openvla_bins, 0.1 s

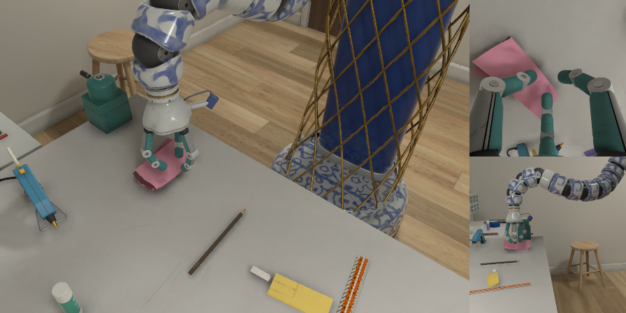R -120 8 794, 5 77 63, -13 63 -77, 35, tips 0 -26 147, 21 13 146, -23 12 147. Camera 618, 1 -72 -69

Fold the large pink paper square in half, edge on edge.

128 127 127 128 127 128 62 128 128 128 128 128 128 128 128 128
